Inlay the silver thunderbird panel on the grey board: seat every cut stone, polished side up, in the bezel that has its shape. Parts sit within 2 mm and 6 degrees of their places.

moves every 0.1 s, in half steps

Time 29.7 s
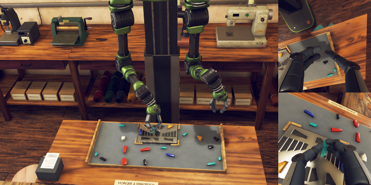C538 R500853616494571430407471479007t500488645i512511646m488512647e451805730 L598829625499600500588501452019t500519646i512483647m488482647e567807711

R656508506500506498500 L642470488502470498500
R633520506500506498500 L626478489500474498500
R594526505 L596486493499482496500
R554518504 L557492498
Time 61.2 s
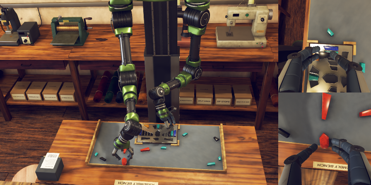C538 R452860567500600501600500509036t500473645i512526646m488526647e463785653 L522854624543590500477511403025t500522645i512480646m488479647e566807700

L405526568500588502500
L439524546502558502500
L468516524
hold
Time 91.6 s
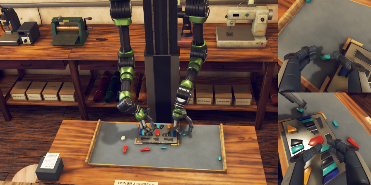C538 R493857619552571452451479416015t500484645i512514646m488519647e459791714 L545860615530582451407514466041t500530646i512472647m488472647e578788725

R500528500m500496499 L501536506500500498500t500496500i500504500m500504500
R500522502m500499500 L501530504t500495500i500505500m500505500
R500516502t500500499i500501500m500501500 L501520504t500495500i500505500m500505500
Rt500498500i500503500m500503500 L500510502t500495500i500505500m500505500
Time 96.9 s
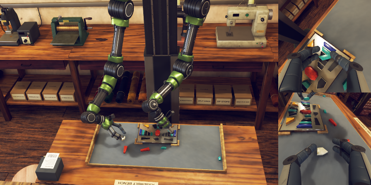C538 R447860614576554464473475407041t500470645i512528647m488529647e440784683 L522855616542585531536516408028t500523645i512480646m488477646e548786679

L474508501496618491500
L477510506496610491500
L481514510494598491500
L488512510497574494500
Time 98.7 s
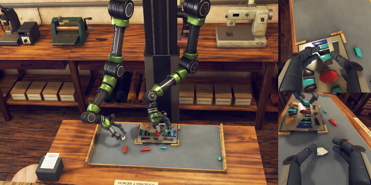C538 R447860614576554464473475407041t500470645i512528647m488529647e440784683 L517858616556582486458514410028t500523645i512480646m488477646e558790694

L500524500
L500526500m500502500
L500520500t500499500m500501500
L500514502t500501500i500499500m500499500
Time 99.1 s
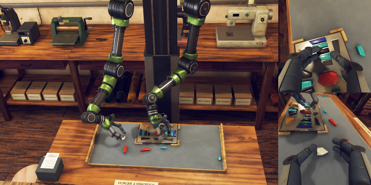C538 R447860614576554464473475407041t500470645i512528647m488529647e440784683 L517862616556582486457514411028t500523645i512480646m488476647e557790693

L502504502t500503500i500497500m500498500
L503498504t500504500i500496500m500497500
Li500496500
Lm500499500
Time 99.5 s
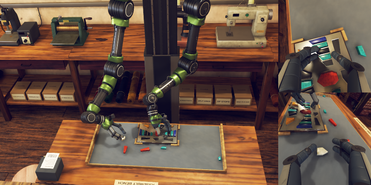C538 R447860614576554464473475407041t500470645i512528647m488529647e440784683 L517862616555582486457514411035t500527645i512476646m488474647e557790693

L502498502i500497501
hold
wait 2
L504474497498500500500
L509450492498500498500
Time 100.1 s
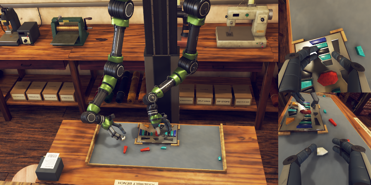C538 R447860614576554464473475407041t500470645i512528647m488529647e440784683 L517860616556582486457514411036t500527645i512474647m488474647e557790693

L532432474493500495500
L560432452488500490500t500497500i500503500m500503500
L598452433485502486500t500497499i500503499m500503499
L623478418483504485500t500497500i500503500m500503500
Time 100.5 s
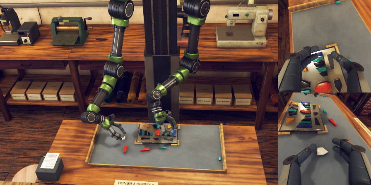C538 R447860614576554464473475407041t500470645i512528647m488529647e440784683 L527851608559578481457511410032t500525645i512476646m488476646e560791695

L638496410481506483500t500497499m500502499
L639506403479504484500t500501500i500499500m500499500
L640508401477504484500t500500501i500501500m500501500
L640508401476504482500
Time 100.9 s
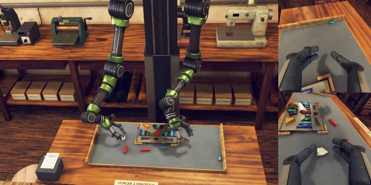C538 R447860614576554464473475407041t500470645i512528647m488529647e440784683 L549851591565570472456504410031t500524645i512477646m488477646e564791696

L640510401476506480500i500501500m500501500
L640512401477508476500
L638512399478508478500
L634514400478506482500
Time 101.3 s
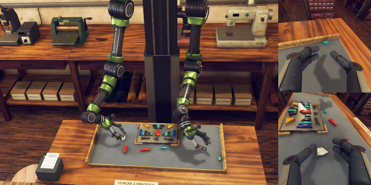C538 R447860614576554464473475407041t500470645i512528647m488529647e440784683 L572853575572558461454499411030t500524646i512477646m488477646e564790690

L620522413483506487500
L599530431488506492500
L565526458
hold
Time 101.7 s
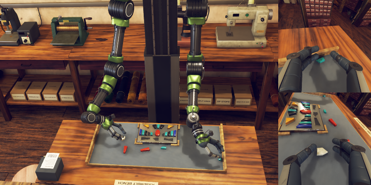C538 R447860614576555464473475407041t500470645i512528647m488529647e440784683 L587857564574551456451495413030t500524646i512477646m488477646e565788680

hold
hold
hold
hold
hold
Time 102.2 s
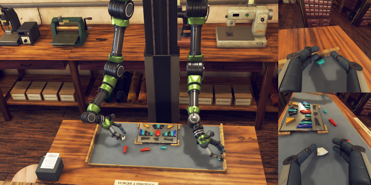C538 R447860614576554464473475407041t500470645i512528647m488529647e440784683 L588857563574551456451495413030t500524646i512477646m488477646e565788679

hold
L500498500
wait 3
L495500493
L491504485
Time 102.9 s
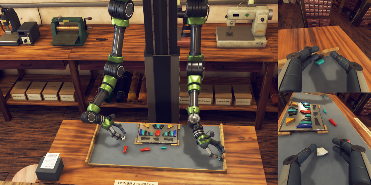C538 R447860614576554464473475407041t500470645i512528647m488529647e440784683 L587857563573551456451495413030t500524646i512477646m488477646e565788678

L489508484
L492514487
L495520493
L497522496
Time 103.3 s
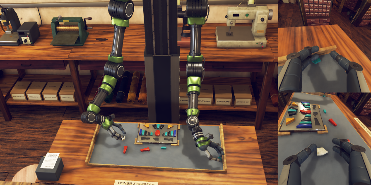C538 R447860614576554464473475407041t500470645i512528647m488529647e440784683 L586859560574551456451495413030t500524646i512477646m488477646e564786673

L500520502
L500514502
L496508503
L492504503
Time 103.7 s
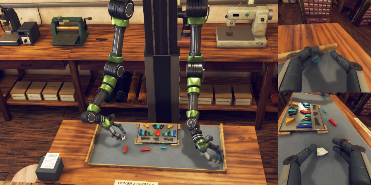C538 R447860614576554464473475407041t500470645i512528647m488529647e440784683 L586862560574551456451495413030t500524646i512477646m488477646e564785670

L485500505
L481500506
L481500506
L485498505m500499501
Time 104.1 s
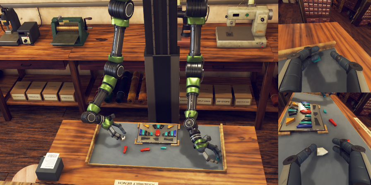C538 R447860614576554464473475407041t500470645i512528647m488529647e440784683 L583862560574551456451495413029t500524646i512477646m488478646e563785670

L491492504500500502500
L494482503
L498466502
L500454502
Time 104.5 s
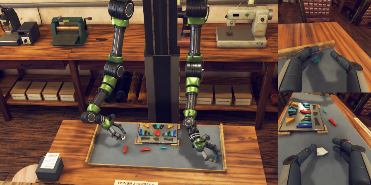C538 R447860614576554464473475407041t500470645i512528647m488529647e440784683 L581861560573552456451495413030t500524646i512477646m488476647e563786673

L500460502
hold
hold
hold
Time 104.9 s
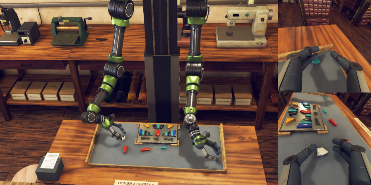C538 R447860614576554464473475407041t500470645i512528647m488529647e440784683 L581856560573552456451495413030t500524646i512477646m488476647e563787676

L502498502
hold
L504496501500492502500t500502499i500498500m500499499
L506496497500476510500
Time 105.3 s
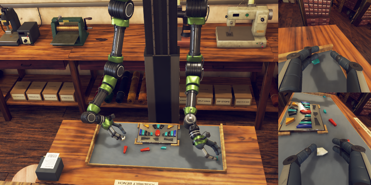C538 R447860614576554464473475407041t500470645i512528647m488529647e440784683 L582856560573552456452495413030t500524646i512477646m488476647e563787676

L507492493499452518500m500499500
L507490493499428529500
L506490501497410537500
L504488511496398543500
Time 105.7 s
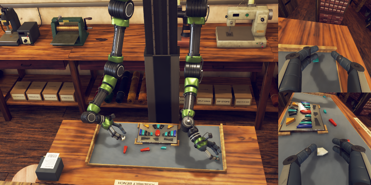C538 R447860614576554464473475407041t500470645i512528647m488529647e440784683 L583855560576562481484490402033t500526645i512476646m488475647e560782662

L504488520493392548500
L504486524487390551500
L507486525483388550500
L509486525478388549500
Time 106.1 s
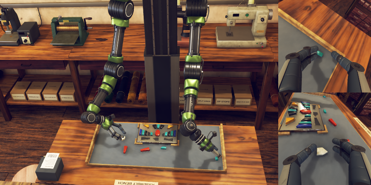C538 R447860614576554464473475407041t500470645i512528647m488529647e440784683 L583854564556581518546488412034t500526645i512475646m488475647e558770645

L508486521474388545500
L509488517473386542500
L509490515473386540500
L508490513474386535500
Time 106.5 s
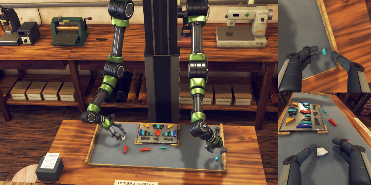C538 R447860614576554464473475407041t500470645i512528647m488529647e440784683 L583853566518594528591495458034t500526645i512475646m488475647e563763636

L506492511475384531500
L506490509479382528500
L505490507484382523500
L505492507488380523500
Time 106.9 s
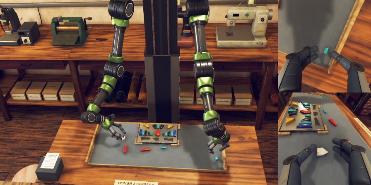C538 R447860614576554464473475407041t500470645i512528647m488529647e440784683 L583853567486598516597510522034t500526645i512475646m488475647e571761634

L505492505491380518500
L507494503495378517500
L505494503501378514500
L504492501506378511500
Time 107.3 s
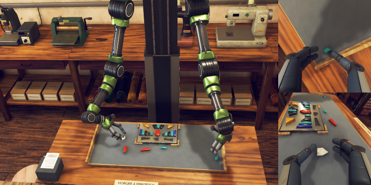C538 R448860614576554464473475407041t500470645i512528647m488529647e440784683 L583852567472596497560520577034t500526645i512475646m488475647e578760634

L504492501512378508500
L504492499515380505500
L504494499519380503500
L504494497520380498500
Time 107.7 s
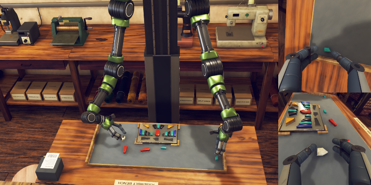C538 R448860614576555464473475407041t500470645i512528647m488529647e440784683 L584851565475596485498515599034t500526645i512475646m488475647e583760634

L504494497522380496500
L504494497523380494500
L504494499523378494500
L504494499523378492500
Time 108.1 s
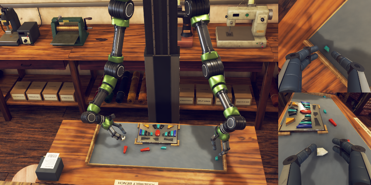C538 R448860614576555464473475407041t500470645i512528647m488529647e440784683 L585851564489598485436505577034t500526645i512475646m488475647e584763638

L503496504523378494500
L503496504524380496500
L501496508520386500500
L500496510519400503500
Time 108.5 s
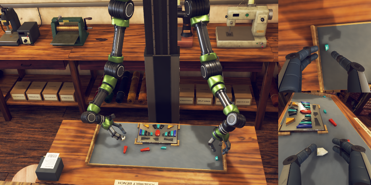C538 R448860614576555464473475407041t500470645i512528647m488529647e440784683 L586851564500600494402501521034t500526645i512475646m488475647e583769644

L498496511513424504500
L499496506507454503500
hold
hold
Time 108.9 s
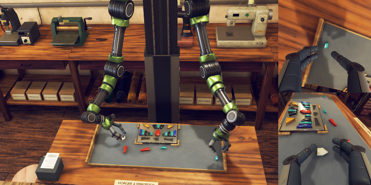C538 R448860614576555464473475407041t500470645i512528647m488529647e440784683 L586850565500600500401500488034t500526645i512475646m488475647e583773649

R500498502
L499498504500500500500
hold
hold
R499510504508498501500
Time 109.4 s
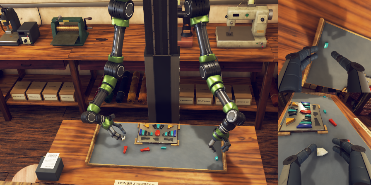C538 R448860614576555464473475407041t500470645i512528647m488529647e440784683 L586850565500600500401500487034t500526645i512475646m488475647e583773649

R499522506513498502500 L500500502
R499530504513498502500
R499534504t500504500i500496500m500495500
R498528502i500495500
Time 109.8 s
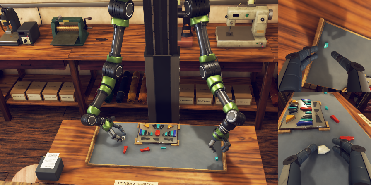C538 R447864614576557468474481405040t500471645i512528647m488528647e438782678 L586850565500600500401500487034t500526645i512475646m488475647e583773649

R501520504t500504500i500495500m500495500
Rt500504500i500495500m500496500
Rt500504500i500497500m500497500
Rt500500501i500499500m500499500
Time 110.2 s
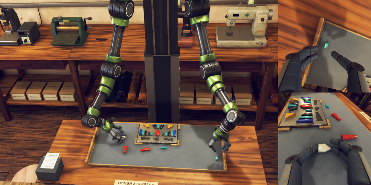C538 R447866615576557469475481405031t500475645i512522647m488524647e436780676 L586850566499600500401499487034t500526645i512475646m488475647e583773649

Rt500501500i500499500m500496499
hold
Rt500503500i500498500m500495499 L498498500
Ri500498499
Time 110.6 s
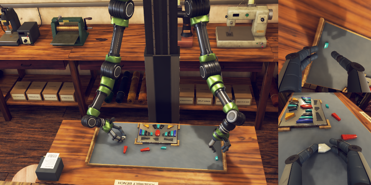C538 R447866615576557469475482405030t500475645i512520647m488523647e436780676 L586850565500600500401500487034t500526645i512475646m488475647e583773649

hold
R500494498498502502500
R501470496496502501500
R507442484489508498500
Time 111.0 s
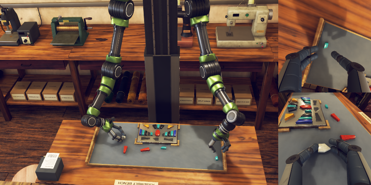C538 R447864614576557468474481405028t500475646i512519646m488523647e437781677 L586850565500600500401500487034t500526645i512475646m488475647e583773649

R521418470480520491500t500503499i500499500m500496499
R549420477482538493500
R586442505497562496500
R618468523510582500500
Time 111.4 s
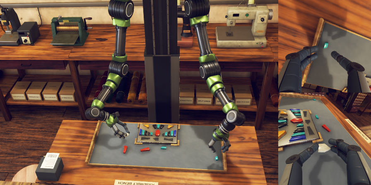C538 R456854610567554448453476415028t500476645i512518646m488523647e447788692 L585850565500600500401500487034t500526645i512475646m488475647e583773649

R636488522515598503500
R634494510513602506500
R622498502511596506500
R606500499507586505500
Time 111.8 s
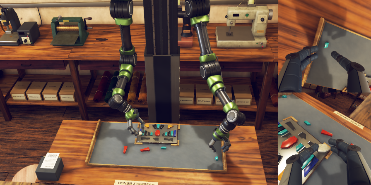C538 R476853611529562427417478449028t500476645i512518646m488523647e461791722 L586850566499600500401499487034t500526645i512475646m488475647e583773649

R593502497503578504500
R587504496499574504500
R585504497496570503500
R583510497489562498500
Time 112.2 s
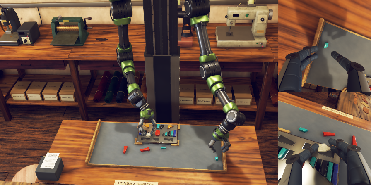C538 R489855609494563423404475486028t500476645i512518646m488523647e455790731 L586850565500600500401500487034t500526645i512475646m488475647e583773649

R581518497484552491500
R571518497483538487500
R549512499488522488500
R527504501494510491500
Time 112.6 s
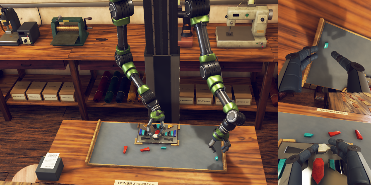C538 R499858609481558420403479508028t500476645i512518646m488523647e452790725 L586850565499600500401500487034t500526645i512475646m488475647e583773649

hold
R503498504
hold
hold
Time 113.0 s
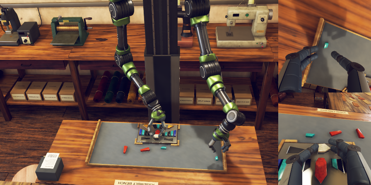C538 R499858609481558420402481509028t500476645i512518646m488523647e452791725 L586850565499600500401500487034t500526645i512475646m488475647e583773649

R498508502
R498516500
R498524500
R500524502m500497499
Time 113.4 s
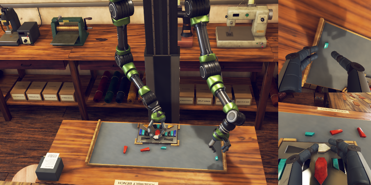C538 R499860608481558420402481509028t500476645i512518646m488523647e453791724 L586850565499600500401499487034t500526645i512475646m488475647e583773649

R500520502t500501500m500499500
R500514502t500499500i500501500m500501500
R498508502t500497500i500503500m500502500
Rt500496500i500504500m500503500
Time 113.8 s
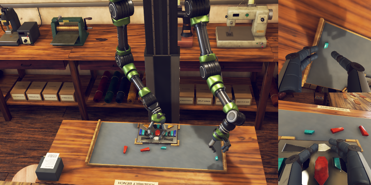C538 R499863608481558420402481509031t500474645i512520646m488524647e454791723 L586850565499600500401500487034t500526645i512475646m488475647e583773649

Ri500504500m500503500
hold
Rt500498500
hold
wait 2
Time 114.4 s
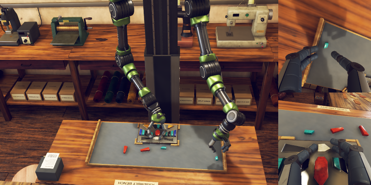C538 R499863609481558420402481509036t500472645i512523646m488527647e454791723 L586850565499600500401500487034t500526645i512475646m488475647e583773649

Rt500498500
R500496502
R504476497500498500500
R510458486504494499500
R527454448512486498500t500501500i500503500
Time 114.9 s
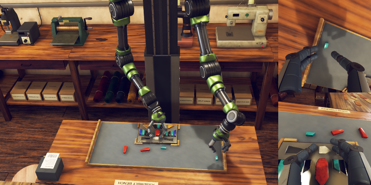C538 R500859607483559421402481507038t500470645i512523646m488527647e453791723 L586850565499600500401499487034t500526645i512475646m488475647e583773649

R545466412522478496500i500505501m500501500
R554490397526474495500
R549512404524474498500
R533516435518482499500
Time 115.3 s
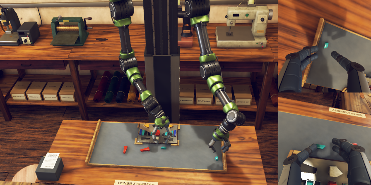C538 R509859592494569427402482492039t500471645i512527647m488528647e461791709 L586851565500600500401500487034t500526645i512475646m488475647e583773649

R517510468510490498500t500499500
hold
hold
hold
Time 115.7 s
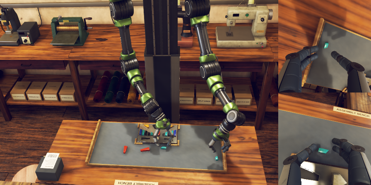C538 R510859590496571429402483488040t500471645i512527647m488528647e463791703 L586850565499600500401499487034t500526645i512475646m488475647e583773649

hold
hold
hold
R496502501
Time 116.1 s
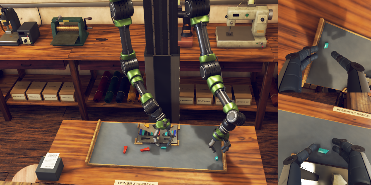C538 R510860589496571430402483488040t500470645i512527647m488528647e463791703 L586851565499600500401499487034t500526645i512475646m488475647e583773649

hold
R496500501
hold
hold
hold
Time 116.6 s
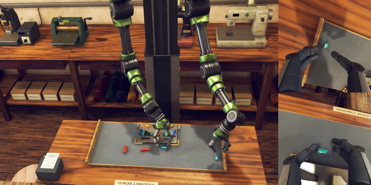C538 R510860589496571429402483488040t500470645i512527647m488528647e463791703 L586850565499600500401499487034t500526645i512475646m488475647e583773649

R501510504
R501522506
R501530506
R501532504t500503500i500496500m500495499
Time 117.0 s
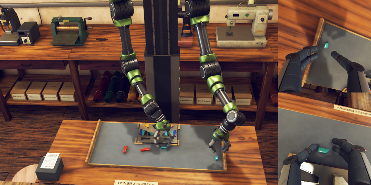C538 R510863589496571429402483489040t500470645i512527647m488528647e464791702 L586850565499600500401499487034t500526645i512475646m488475647e583773649

R498528502t500504500i500495500m500494499
R498520502i500495500m500494500
Rt500504500i500496500m500496500
Rt500504501
